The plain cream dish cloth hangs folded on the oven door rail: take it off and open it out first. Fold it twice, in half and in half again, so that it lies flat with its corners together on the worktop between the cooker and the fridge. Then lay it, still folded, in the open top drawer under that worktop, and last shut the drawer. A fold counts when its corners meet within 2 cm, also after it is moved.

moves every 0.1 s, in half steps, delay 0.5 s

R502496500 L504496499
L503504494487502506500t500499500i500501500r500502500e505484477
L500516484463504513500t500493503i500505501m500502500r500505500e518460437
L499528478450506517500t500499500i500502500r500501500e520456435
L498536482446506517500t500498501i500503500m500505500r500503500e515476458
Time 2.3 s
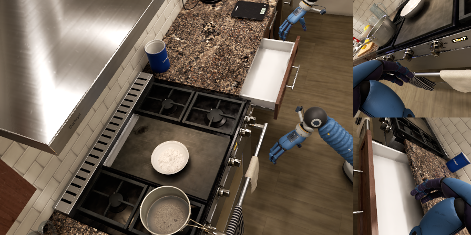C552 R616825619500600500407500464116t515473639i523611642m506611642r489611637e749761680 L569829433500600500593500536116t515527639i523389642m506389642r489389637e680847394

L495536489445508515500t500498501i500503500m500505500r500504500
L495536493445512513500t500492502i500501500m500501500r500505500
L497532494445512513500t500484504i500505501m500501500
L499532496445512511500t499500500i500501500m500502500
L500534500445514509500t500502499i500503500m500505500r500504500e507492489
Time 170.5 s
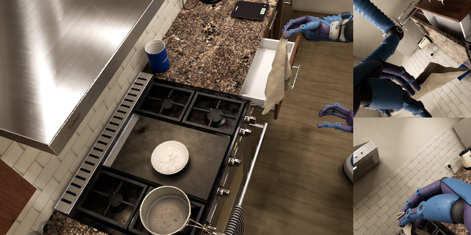C552 R570710488405510472472500596000t514538644i523552642m506554643r489546638e626781575 L599778436405500530470500405044t514488644i523430642m506429642r489428637e743789331

hold
hold
hold
hold
hold
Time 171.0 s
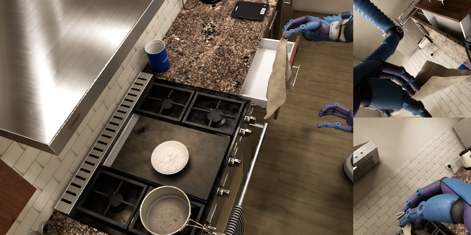C552 R570710488405510472472500596000t514538644i523552642m506554643r489546638e626781575 L599778436405500530470500405044t514488644i523430642m506429642r489428637e743789331

hold
hold
hold
hold
hold
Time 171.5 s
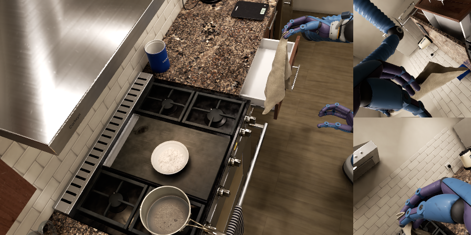C552 R570710488405510472472500596000t514538644i523552642m506554643r489546638e626781575 L599778436405500530470500405044t514488644i523430642m506429642r489428637e743789331

hold
hold
hold
hold
hold
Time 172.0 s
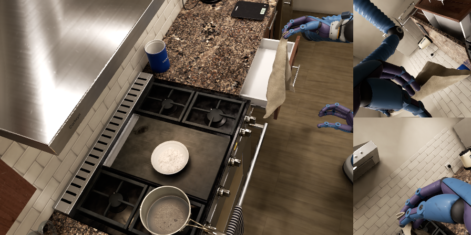C552 R570710488405510472472500596000t514538644i523552642m506554643r489546638e626781575 L599778436405500530470500405044t514488644i523430642m506429642r489428637e743789331

hold
hold
hold
hold
hold
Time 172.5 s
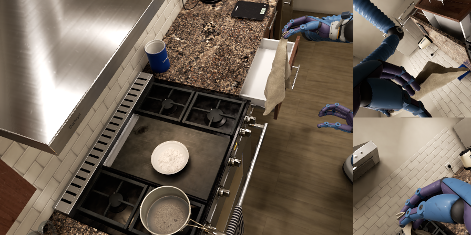C552 R570710488405510472472500596000t514538644i523552642m506554643r489546638e626781575 L599778436405500530470500405044t514488644i523430642m506429642r489428637e743789331

hold
hold
hold
hold
hold
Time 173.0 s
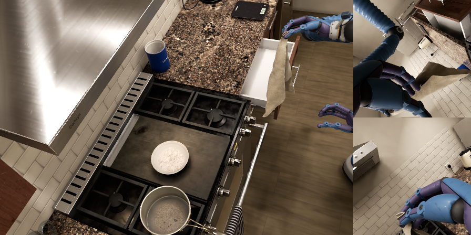C552 R570710488405510472472500596000t514538644i523552642m506554643r489546638e626781575 L599778436405500530470500405044t514488644i523430642m506429642r489428637e743789331

hold
hold
hold
hold
hold
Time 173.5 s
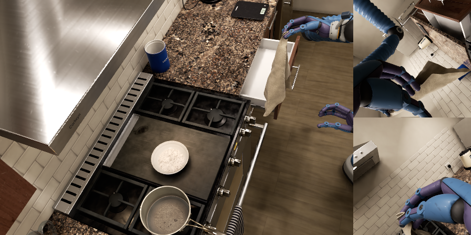C552 R570710488405510472472500596000t514538644i523552642m506554643r489546638e626781575 L599778436405500530470500405044t514488644i523430642m506429642r489428637e743789331

hold
hold
hold
hold
hold
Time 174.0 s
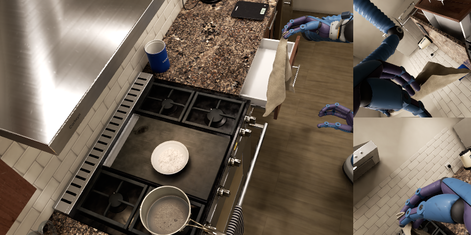C552 R570710488405510472472500596000t514538644i523552642m506554643r489546638e626781575 L599778436405500530470500405044t514488644i523430642m506429642r489428637e743789331

hold
hold
hold
hold
hold
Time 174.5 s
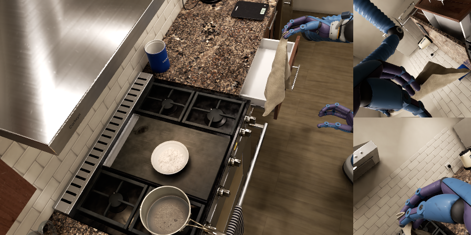C552 R570710488405510472472500596000t514538644i523552642m506554643r489546638e626781575 L599778436405500530470500405044t514488644i523430642m506429642r489428637e743789331

hold
hold
hold
hold
hold
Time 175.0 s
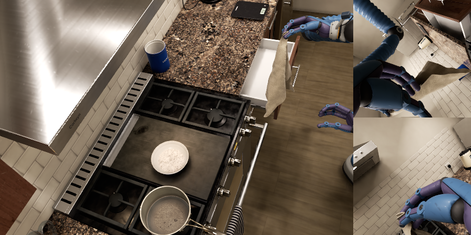C552 R570710488405510472472500596000t514538644i523552642m506554643r489546638e626781575 L599778436405500530470500405044t514488644i523430642m506429642r489428637e743789331

hold
hold
hold
hold
hold
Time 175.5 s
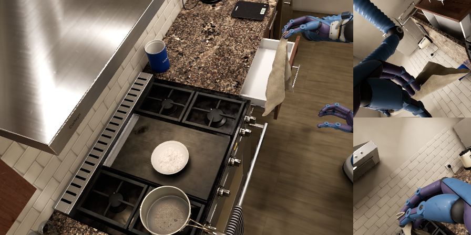C552 R570710488405510472472500596000t514538644i523552642m506554643r489546638e626781575 L599778436405500530470500405044t514488644i523430642m506429642r489428637e743789331

hold
hold
hold
hold
hold
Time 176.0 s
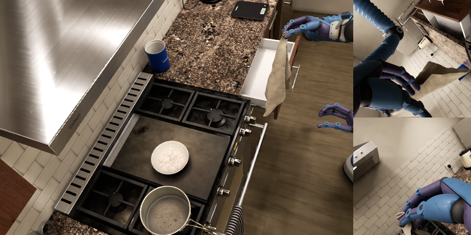C552 R570710488405510472472500596000t514538644i523552642m506554643r489546638e626781575 L599778436405500530470500405044t514488644i523430642m506429642r489428637e743789331

hold
hold
hold
hold
hold
hold
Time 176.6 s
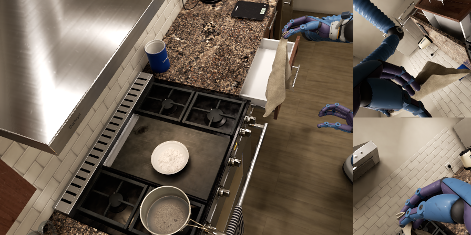C552 R570710488405510472472500596000t514538644i523552642m506554643r489546638e626781575 L599778436405500530470500405044t514488644i523430642m506429642r489428637e743789331

hold
L492526530491488510500
L481556559481474523500
L478568573475468527500
L480566573475468529500
R502496506 L480564571475468529500
L480568569475466527500
